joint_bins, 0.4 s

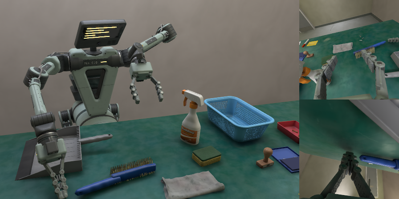R joints 97 21 -120 29 -58 33 -6, 935 -286 27, 76 11 -64, -14 99 0, 0. L joints 128 24 -118 88 70 -51 -108, 765 61 219, 84 -8 -53, -9 -100 0, 80. Torso joints 193. Camera 1557 -295 595, -83 38 -40, 40 92 4

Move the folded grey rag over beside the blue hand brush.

129 127 127 129 127 128 130 0 128 128 128 128 128 128 128 176 128
